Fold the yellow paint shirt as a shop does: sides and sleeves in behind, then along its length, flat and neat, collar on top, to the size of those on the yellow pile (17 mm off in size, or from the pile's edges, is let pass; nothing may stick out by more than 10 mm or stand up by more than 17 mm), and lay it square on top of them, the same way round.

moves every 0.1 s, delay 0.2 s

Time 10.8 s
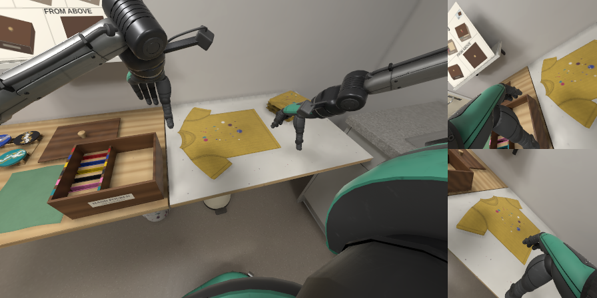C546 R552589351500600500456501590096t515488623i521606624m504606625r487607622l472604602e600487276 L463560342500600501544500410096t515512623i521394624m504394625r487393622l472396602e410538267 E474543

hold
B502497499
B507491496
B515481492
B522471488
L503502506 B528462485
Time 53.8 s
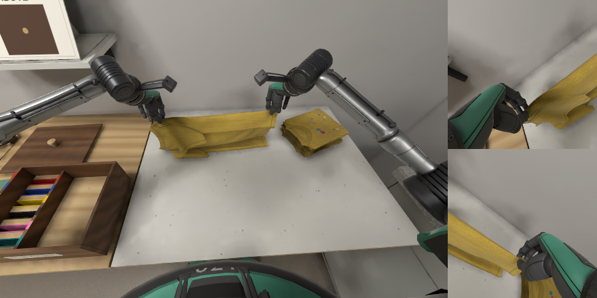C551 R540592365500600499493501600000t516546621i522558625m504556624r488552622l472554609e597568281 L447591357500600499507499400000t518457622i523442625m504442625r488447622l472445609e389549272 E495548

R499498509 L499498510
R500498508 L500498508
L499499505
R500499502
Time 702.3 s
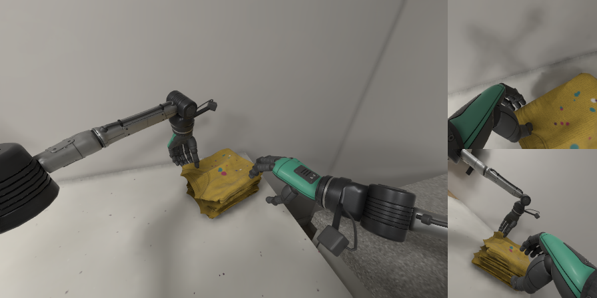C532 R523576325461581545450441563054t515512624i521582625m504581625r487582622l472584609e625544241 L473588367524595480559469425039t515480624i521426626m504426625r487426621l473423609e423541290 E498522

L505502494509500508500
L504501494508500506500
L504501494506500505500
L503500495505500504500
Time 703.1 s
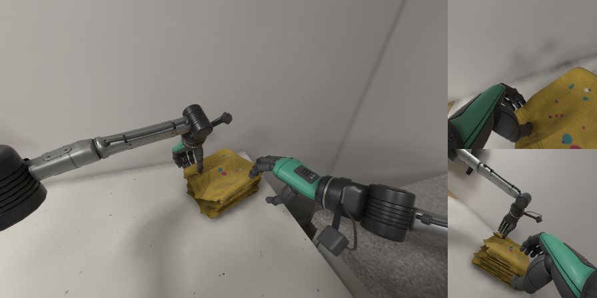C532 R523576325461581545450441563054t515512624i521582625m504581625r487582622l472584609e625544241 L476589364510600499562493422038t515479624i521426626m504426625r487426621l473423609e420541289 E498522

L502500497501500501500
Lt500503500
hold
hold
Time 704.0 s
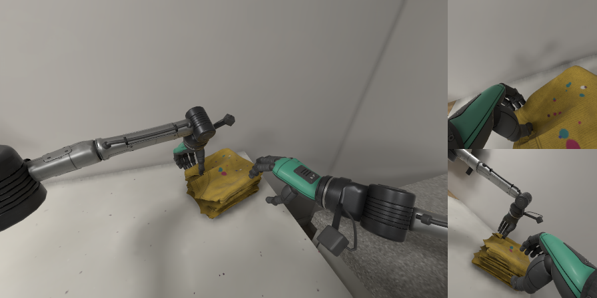C532 R523576325461581545450441563054t515512624i521582625m504581625r487582622l472584609e625544241 L477588363511599497561491421040t515481625i521426626m504426625r487426621l473423609e420542289 E498522

L494495508489500492500t500499500
L494494508491500493500t500498500
L494494508494500495500
L493493508497500497500t500501500i500498500m500498500r500498500l500498500
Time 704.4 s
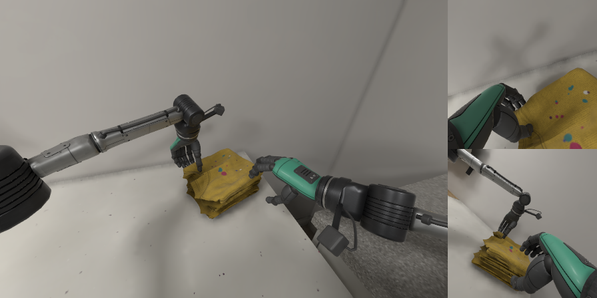C532 R523576325461581545450441563054t515512624i521582625m504581625r487582622l472584609e625544241 L475587365523596482559471424041t515482625i521426626m504426625r487426621l473423609e423542290 E498522

L495489507
L496485505t500502500m500498500r500498500l500498500
L498481502t500503500i500497500m500497500r500497500l500497500e502488501
L499479500t500502500i500498500m500498500l500498500
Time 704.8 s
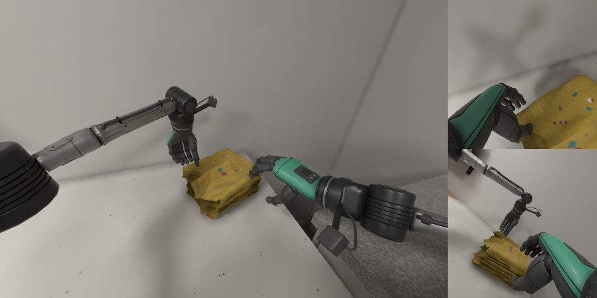C532 R523576325461581545450441563054t515512624i521582625m504581625r487582622l472584609e625544241 L473582368527594477558466426043t515482625i521424626m504424625r487424621l472422609e424540290 E498522

L500481497500501500500t500504500i500496500m500496500r500495500l500496500
L499484495500502499500t500502500i500498500m500499500r500498500l500498500
L498484494500502498500t500505500i500495500m500495500r500495500l500495500
L498482493500503498500t500502500i500498500m500498500r500499500l500499500
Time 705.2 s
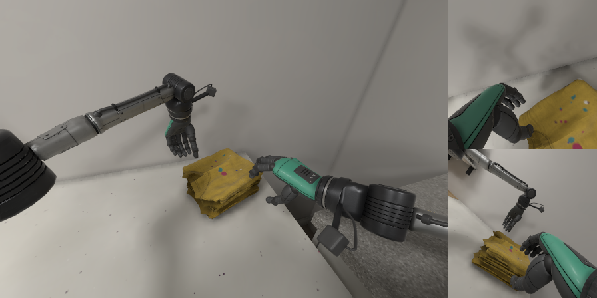C532 R523576325461581545450441563054t515512624i521582625m504581625r487582622l472584609e625544241 L473576367526594477557466425050t515485625i521421626m504421625r487420621l472418609e424536290 E498522

L498481492501504498500t500506500i500495500m500494500r500494500l500496500
L497481492501504498500t500502500i500498500m500498500r500498500l500498500
L498483493500503498500t500506500i500494500m500494500r500494500l500494499
L498487494500502498500
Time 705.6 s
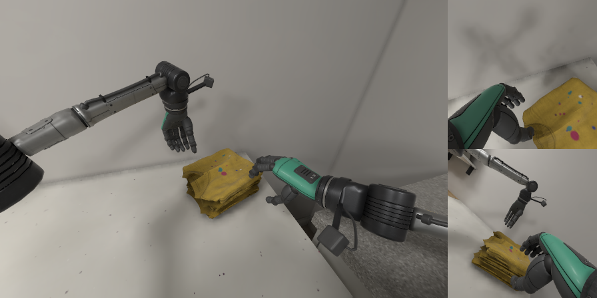C532 R523576325461581545450441563054t515512624i521582625m504581625r487582622l472584609e625544241 L472568365528593477553465422059t515490625i521416626m504416625r487415621l472414610e420534289 E498522

L499492497500502499500
hold
hold
hold
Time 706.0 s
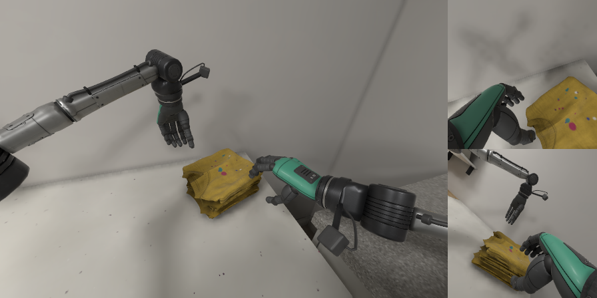C532 R523576325461581545450441563054t515512624i521582625m504581625r487582622l472584609e625544241 L471564363529593476549464421068t514494625i521412626m504411625r487411621l472409609e419533288 E498522

R496500500i500499500
R492499500
R489499500
R487500501499499500500t500502500r500499500
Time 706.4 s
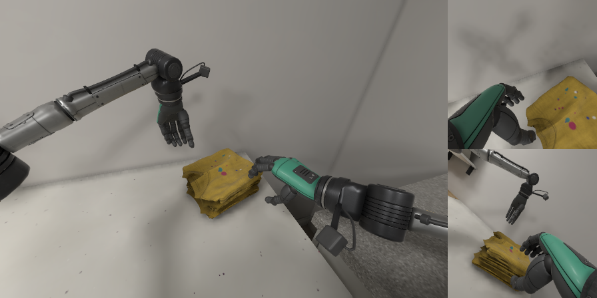C532 R522576325461581545450441563054t515512624i521581625m504581625r487582622l472584609e624545243 L471564363529593476549464421068t514495625i521411626m504411625r487411621l472409609e418533288 E498522

R486501501t500501500
R485500502
R485500503
R485501504499500501500t500501500l500499500
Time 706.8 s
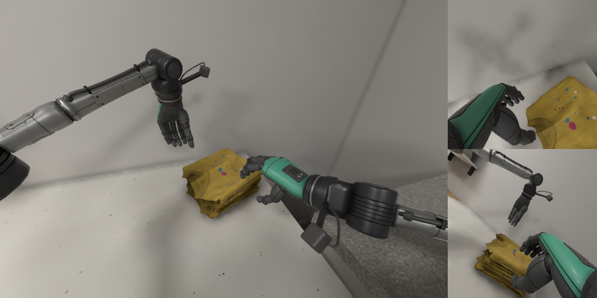C532 R515576325461581543450441564053t515513624i521581625m504581625r487581622l472584609e622547248 L471564363529593476549464421068t514495625i521411626m504411625r487411621l472409609e419533288 E498522

R485502504i500499500m500499500
R486503504
R487505504500499500500
R488507505r500499500
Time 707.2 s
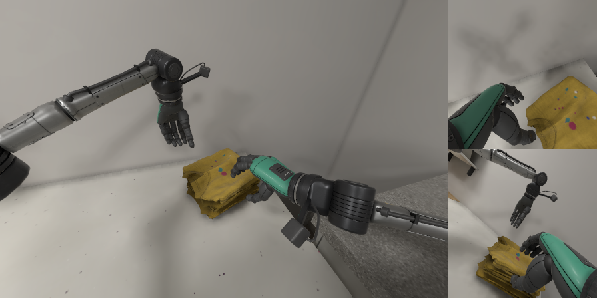C532 R510577327460581542450442564052t515514624i521580625m504581625r487581622l472583609e619550255 L471564363529593476549464421068t514495625i521411626m504411625r487411621l472409609e419533288 E498522

R489509506m500499500
R490510505
R492509504
R494507504
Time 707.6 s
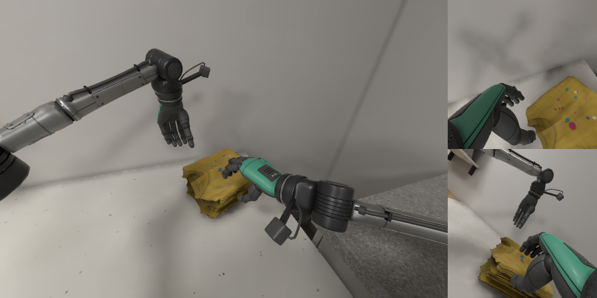C532 R506580329460581542450442564051t515514624i521580626m504580625r487581622l472583609e616553260 L471564363529593476549464421068t514495625i521411626m504411625r487411621l472409609e419533288 E498522

R497504503
hold
hold
hold
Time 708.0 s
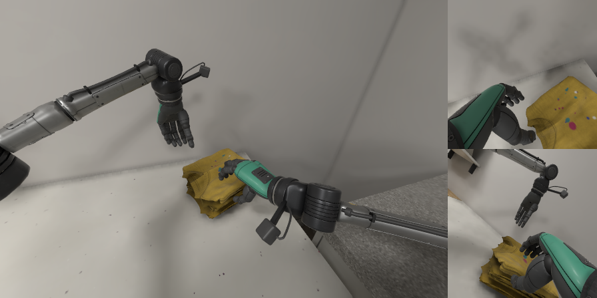C532 R504582331460581542450442564051t515514624i521580626m504580625r487581622l472583609e614555261 L471564363529593476549464421068t514495625i521411626m504411625r487411621l472409609e419533288 E498522

hold
Rt500502500i500498500m500498500r500498500l500498500
R498501501498501498500t500504500m500499500
R497503502495501496500t500502500i500498500m500499500
R497504503494500495500
R497504503494500495500i500498500m500498500r500499500l501498500e495489511
R497504503494500494500t500504500i500498500
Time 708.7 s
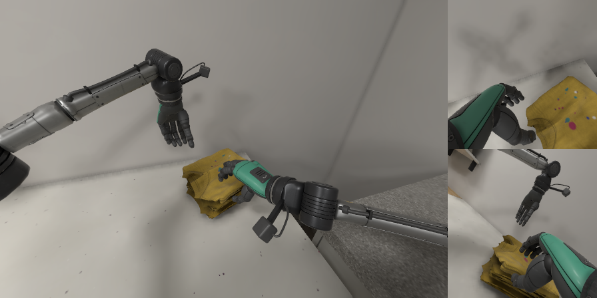C532 R503583331463584539448446567047t515516624i521578626m504579625r487579622l472581609e613554264 L471564363529593476549464421068t514495625i521411626m504411625r487411621l472409609e419533288 E498522

R497504503493500494500t500501500i500499500m500499500r500499500l500499500
R497504503493500495500
R498504503493500495500i500499500m500499500r500498500l500499500
R497504503493500494500
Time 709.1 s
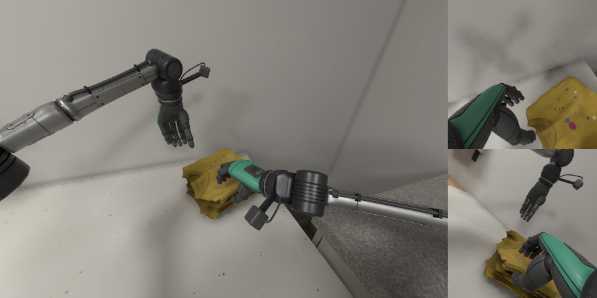C532 R502586332470591530444458572044t515518624i521577626m504577625r487578622l472579609e610550269 L471564363529593476549464421068t514495625i521411626m504411625r487411621l472409609e419533288 E498522

R497504504492500493500r500499500
R497503504491500493500t500502500i500498500r500499500l500499500
R497504504490500492500t500507499i500496499m500498499
R497503504491500493500t500502500i500498500m500499500
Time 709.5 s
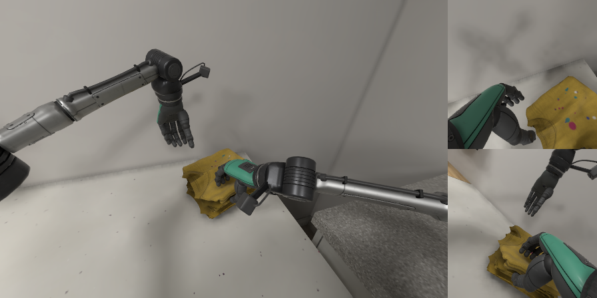C532 R502588333477595521441470575043t515517624i521576626m504576625r487576622l473578609e606547274 L471564363529593476549464421068t514495625i521411626m504411625r487411621l472409609e419533288 E498522

R496502504492500494500t500499500i500501500
R496502504494500495500
R496501504496500496500
R497500504
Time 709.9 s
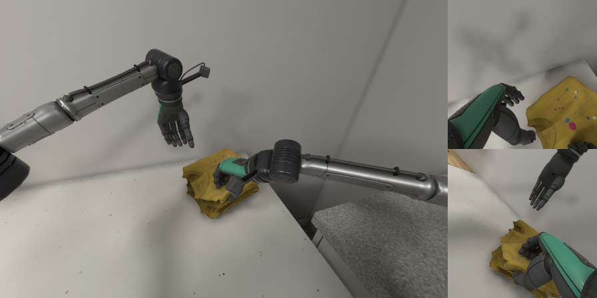C532 R501589334486599508439485578039t515520624i521574625m504575625r487576622l472578609e601545279 L471564363529593476549464421068t514495625i521411626m504411625r487411621l472409609e419533288 E498522

R497499504499500499500
R497500504
R497500504
R497500504
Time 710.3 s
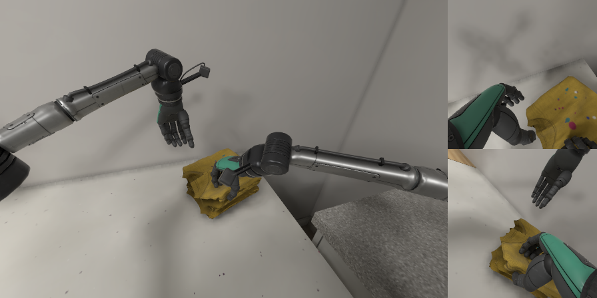C532 R499590336489599505439489578040t515519624i521575625m504575625r487576622l472578609e598544281 L471564363529593476549464421068t514495625i521411626m504411625r487411621l472409609e419533288 E498522

R497499504
R496499503
R496499503
R497500503
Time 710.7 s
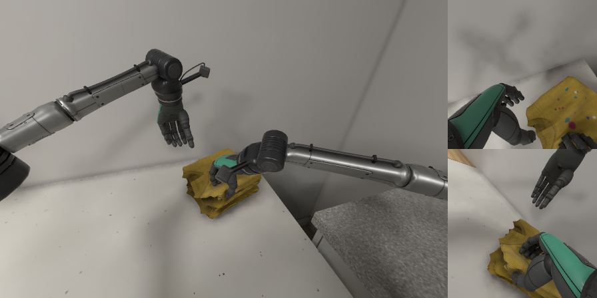C532 R498590338489599505439489578041t515519624i521575625m504575625r487576622l472578609e597544282 L471564363529593476549464421068t514495625i521411626m504411625r487411621l472409609e419533288 E498522

hold
hold
hold
hold
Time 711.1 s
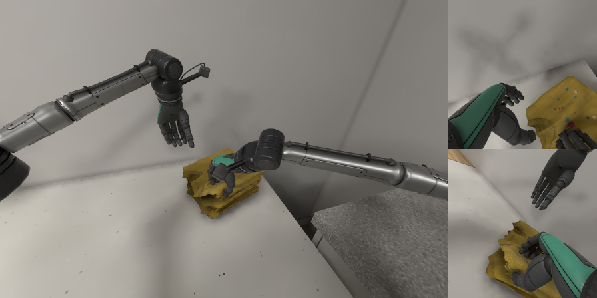C532 R497590339489599505439489578041t515519624i521575625m504575625r487576622l472578609e596544283 L471564363529593476549464421068t514495625i521411626m504411625r487411621l472409609e419533288 E498522

Rt500499500i500501500m500501500r500501500l500501500
R501499500503500503500
R502498499508500506500t500499500i500501500
R503498498511500509500t500498500i500502500m500502500r500502500l500501500
R502498497513500510500i500501500r500501500
R502497498513500511500t500497500i500503500m500503500r500503500l500503500
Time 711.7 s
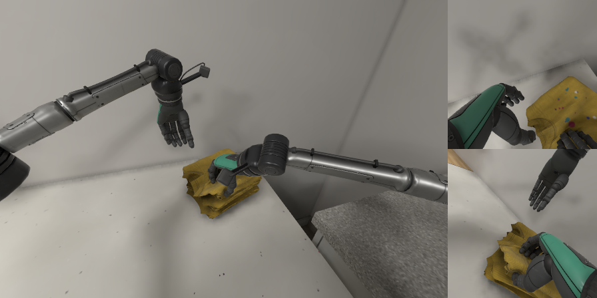C532 R498589339481597516440475576044t515517624i521576625m504576625r487577622l472579609e599547280 L471564363529593476549464421068t514495625i521411626m504411625r487411621l472409609e419533288 E498522

R501497498513500511500t500499500i500501500m500501500r500501500l500501500
R501497498512500510500t500497500i500504500m500503500r500503500l500504500e511514486
R500498498511500508500l500503500
R499498500508500506500r500502500
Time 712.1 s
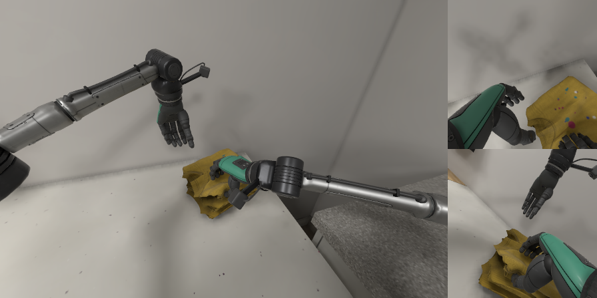C532 R498588339469590531445456571048t515515624i521579625m504579625r487579622l472581609e605553274 L471564363529593476549464421068t514495625i521411626m504411625r487411621l472409609e419533288 E498522

R498499502505500504500m500501500
R498499503
R498500504
R498499503
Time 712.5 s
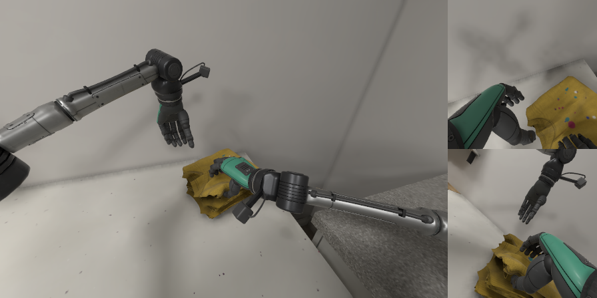C532 R497587339463585539448447567052t515513624i521581625m504581625r487581622l472583609e606557271 L471564363529593476549464421068t514495625i521411626m504411625r487411621l472409609e419533288 E498522

hold
Rt501499500
hold
Rt500499500r500501500
R500499499
R500498499501499501500
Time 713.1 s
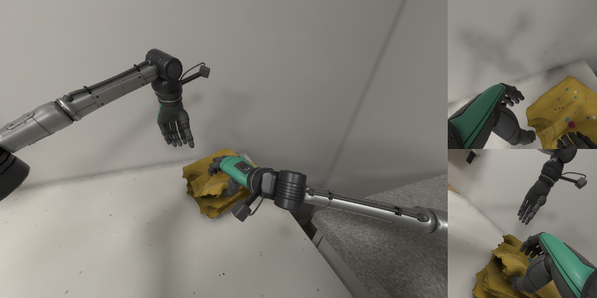C532 R496587340463585539448447567053t515512624i521581625m504581625r487581622l472583609e605556272 L471564363529593476549464421068t514495625i521411626m504411625r487411621l472409609e419533288 E498522

R501496497502499502500
R503496495503500503500
R505496493504500503500
R507497492504500503500
R508498491504500503500
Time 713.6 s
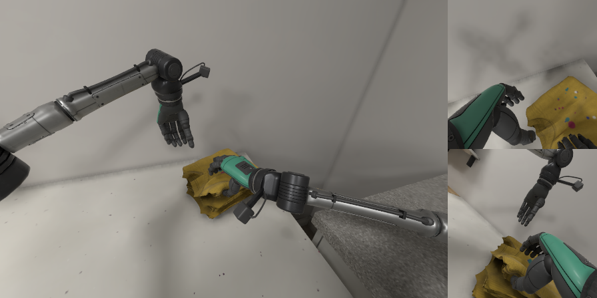C532 R497585339461582541449443565054t515512624i521581625m504581625r487582622l472583609e607558269 L471564363529593476549464421068t514495625i521411626m504411625r487411621l472409609e419533288 E498522

R508498489504500503500
R508498489504500503500
R509497489504500503500
R509496488503500503500
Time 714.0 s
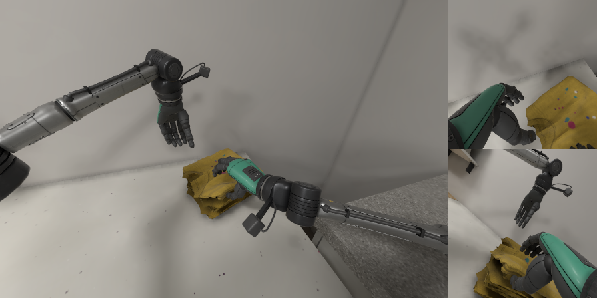C532 R500584335457577546452437561054t515512624i521581625m504581625r487582622l472583609e611560264 L471564363529593476549464421068t514495625i521411626m504411625r487411621l472409609e419533288 E498522

R509495487502500502500
R509495489501500501500
R509494492
R509494494499500500500
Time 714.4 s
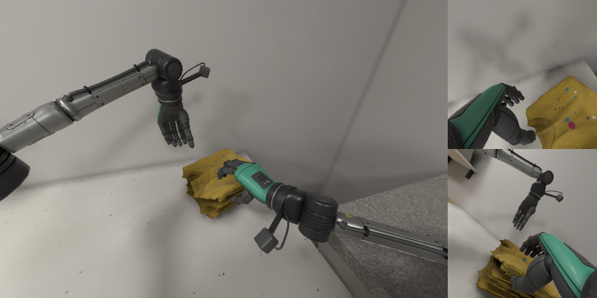C532 R504582330455575549454434559054t515512624i521581625m504581625r487582622l472583609e615560258 L471564363529593476549464421068t514495625i521411626m504411625r487411621l472409609e419533288 E498522

R510494494499500499500
R512494494499500499500
R514493493498500499500
R515493494498500498500
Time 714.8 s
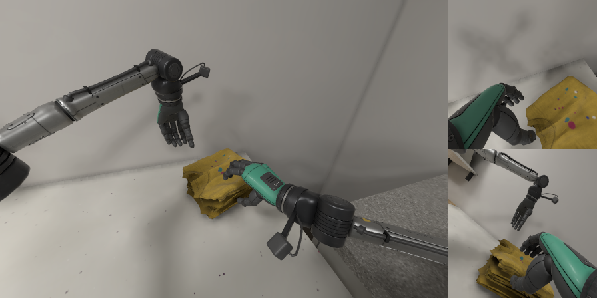C532 R508580328455575548453434559054t515512624i521581625m504581625r487582622l472583609e618556253 L471564363529593476549464421068t514495625i521411626m504411625r487411621l472409609e419533288 E498522

R516493495498500498500
R517495496498500498500
R517495497498500498500
R516496498498501497500
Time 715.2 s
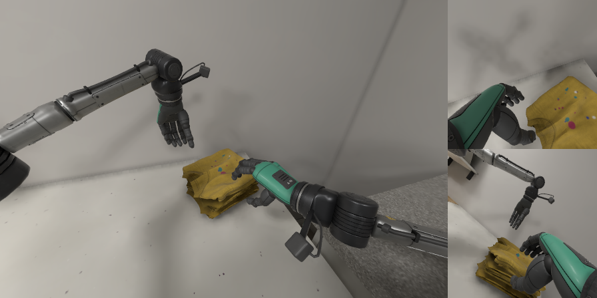C532 R514578326457577546452437561054t515512624i521581625m504581625r487582622l472583609e622550248 L471564363529593476549464421068t514495625i521411626m504411625r487411621l472409609e419533288 E498522

R515495499
R513496499499500498500
R512497500499500499500
R508499500499500499500
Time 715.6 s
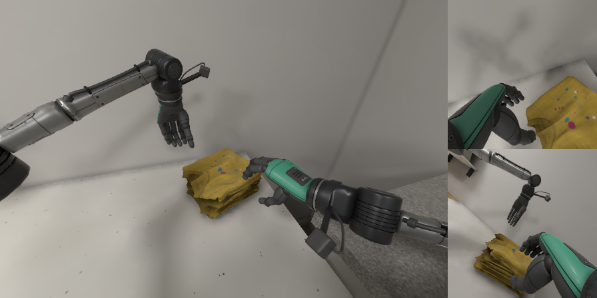C532 R521576325460580545451440563054t515512624i521581625m504581625r487582622l472583609e624546243 L471564363529593476549464421068t514495625i521411626m504411625r487411621l472409609e419533288 E498522

hold
hold
hold
R500499500 L501500498501500501500
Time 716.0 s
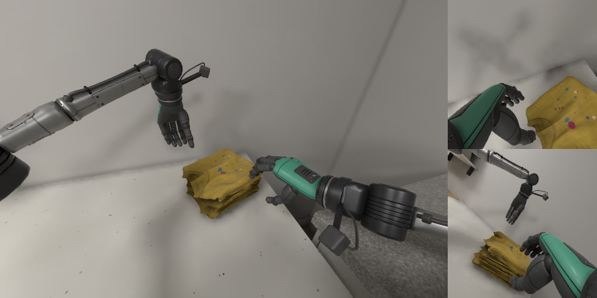C532 R523576325461581544450441563054t515512624i521581625m504581625r487582622l472583609e625545241 L471564363529593476549464421068t514495625i521411626m504411625r487411621l472409609e419533288 E498522

L502499496502501501500
L502499494504501502500
L501499494504501503500
L502500493505502503500
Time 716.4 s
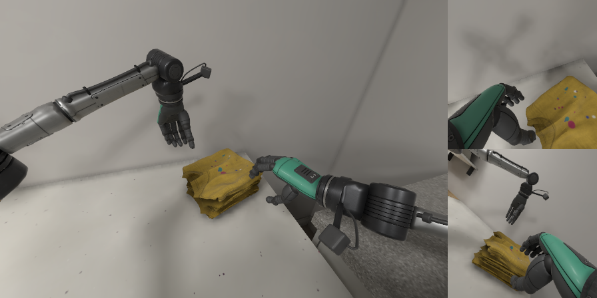C532 R523576325461581544450441563054t515512624i521581625m504581625r487582622l472583609e625545241 L472564362527594479549467419068t514495625i521411626m504411625r487411621l472409609e417533288 E498522

L502500493505502503500
L502500492505502503500
L503499492506502503500e492496496
L503499491506503504500
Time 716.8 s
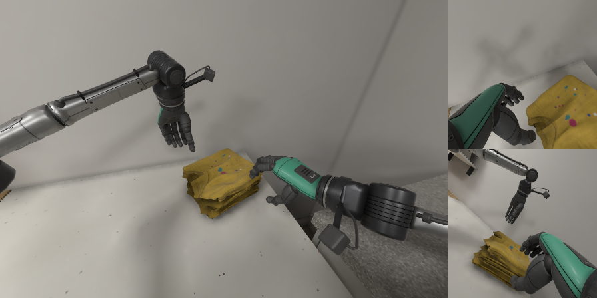C532 R523576325461581544450441563054t515512624i521581625m504581625r487582622l472583609e625545241 L472564359523596485549475416068t514495625i521411626m504411625r487411621l472409609e414534287 E498522

L502499491506503504500
L503500492505502504500
L502500493505502503500
L502499493505502503500
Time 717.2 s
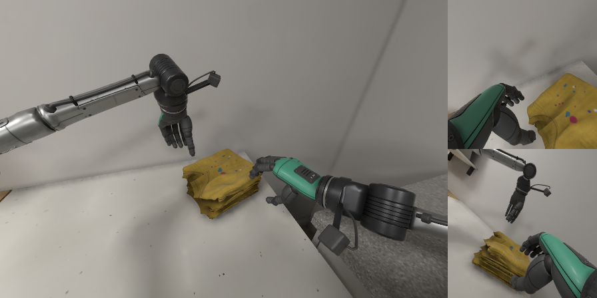C532 R523576325461581544450441563054t515512624i521581625m504581625r487582622l472583609e625545241 L473564356516598493547487413068t514495625i521411626m504411625r487411621l472409609e411533285 E498522

L502499493504502503500
L502499494503501502500
L501500496503501502500
L500500498
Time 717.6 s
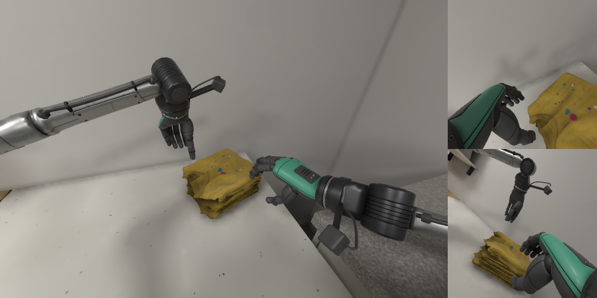C532 R523576325461581544450441563054t515512624i521581625m504581625r487582622l472583609e625545241 L474564354513599498545493411068t514495625i521411626m504411625r487411621l472409609e409533284 E498522

hold
hold
R497500500i500501500m500501500l500501500
R495501500
R492501500501500501500
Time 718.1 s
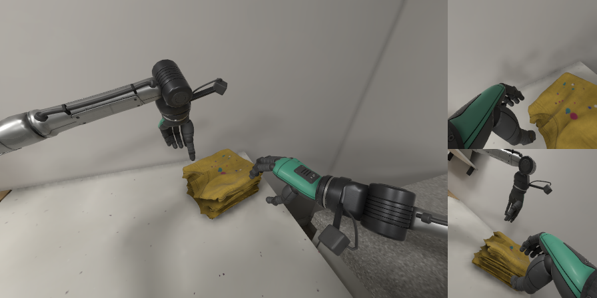C532 R523576325461581544450441563054t515512624i521581625m504581625r487582622l472584609e625545241 L474564353512599500545495411068t514495625i521411626m504411625r487411621l472409609e409533284 E498522

R491501500
R490501500501500501500
R490502501501500501500
R488503501
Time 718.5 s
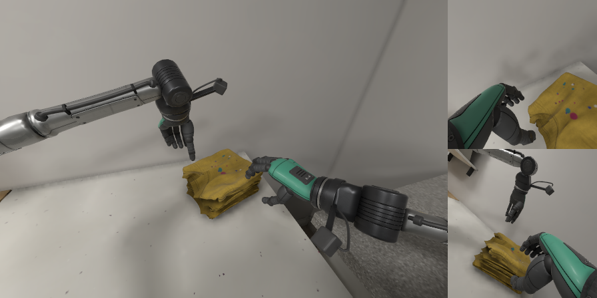C532 R520576325460580545450440563054t515512624i521582625m504582625r487582622l472585609e624547244 L474564353512599500545495411068t514495625i521411626m504411625r487411621l472409609e409533284 E498522

R487504501501500501500e495505513
R487504501502500501500e495507512
R487504501502500501500e494509511
R486505500501501501500e493511512
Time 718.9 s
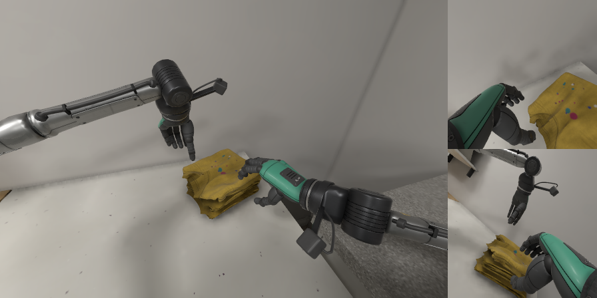C532 R515578326459579546451438562054t515512624i521582625m504582625r487582622l472584609e622550249 L474564353512599500545495411068t514495625i521411626m504411625r487411621l472409609e409533284 E498522

R486505501502501501500
R486506501501500501500
R487506501
R488506501
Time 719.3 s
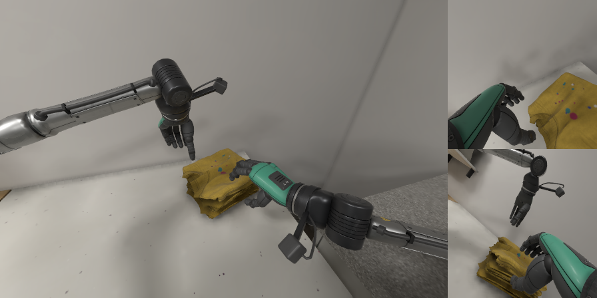C532 R509580326458577548453436561054t515512624i521582625m504582625r487582622l472584609e619554254 L474564353512599500545495411068t514495625i521411626m504411625r487411621l472409609e409532284 E498522

R488507501
R489507501
R490507501
R491506501
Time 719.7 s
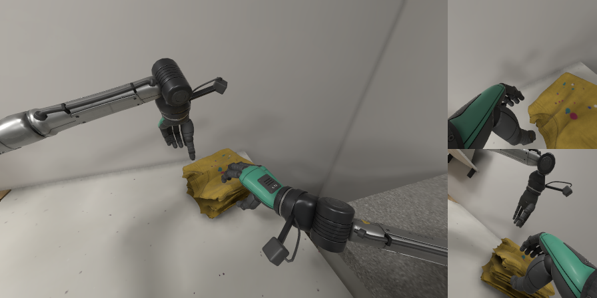C532 R504582327458577548453436561054t515512624i521582625m504582625r487582622l472584609e615558258 L474564353512599500545495411068t514495625i521411626m504411625r487411621l472409609e409532284 E498522

R493505501
R496503501
hold
hold
